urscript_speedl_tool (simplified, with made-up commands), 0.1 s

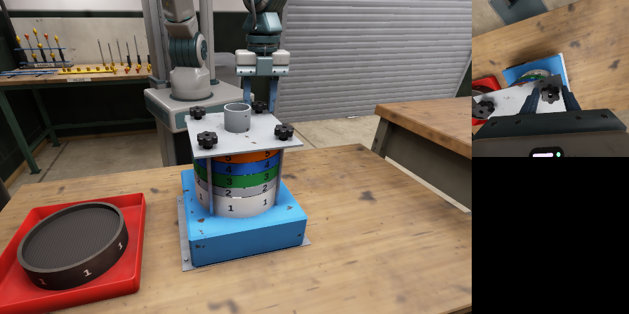R 55 191 574, 0 100 0, 100 0 7, 45. Base. Camera 461, 0 50 87, 100 -1 0

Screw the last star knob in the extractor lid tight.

speedl(in_tool([0.000, 0.000, 0.000, 0.00, 0.00, -0.02]), a=5)
rq_move(244)
set_base([0.000, 0.000, 0.00])
